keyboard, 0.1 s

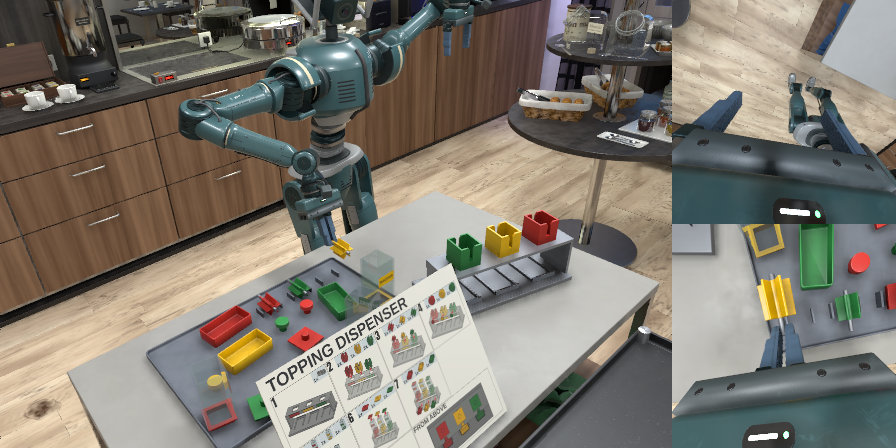R -57 725 1167, 23 92 -31, -78 -1 -62, 6. L 363 401 1768, 0 100 0, -64 0 -77, 110. Base. Camera 831, -3 50 86, 100 6 0

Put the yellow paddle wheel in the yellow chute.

R> d21 r14 s2 e1 x6
